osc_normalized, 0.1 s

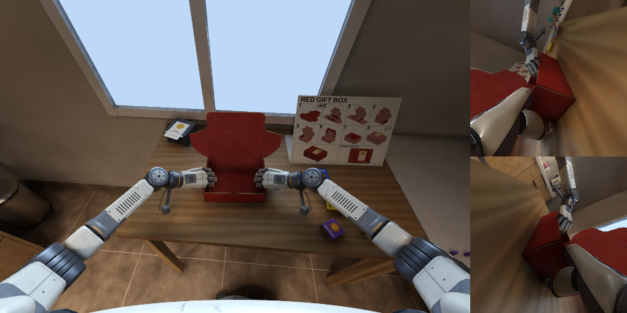R 551 -117 18, 46 24 -86, 0 96 26, 8, tips 11 39 124, 20 60 123, 4 62 124, -13 66 121, -27 77 110. L 554 118 18, 46 -24 -85, 1 96 -27, 9, tips 9 -39 124, 20 -61 123, 4 -66 123, -12 -66 121, -28 -72 109. Base. Head 0 50. Camera 116 1 709, 65 0 -76, 0 -100 0

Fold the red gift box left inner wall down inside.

[0.001, 0.008, 0.002, 0.000, 0.000, 0.000, 1.00, 0.000, 0.000, 0.000, 0.000, 0.000, 0.000, 0.000, -0.008, -0.003, 0.000, -0.009, 0.000, 0.000, -0.022, 0.000, 0.000, -0.003, 0.001, 0.000, 0.000, 0.000, 1.00, 0.000, 0.000, 0.000, 0.000, 0.000, 0.000, 0.000, 0.018, 0.000, 0.000, 0.011, 0.000, 0.000, 0.011, 0.000, 0.000, 0.000, 0.000, 0.000, 0.000]
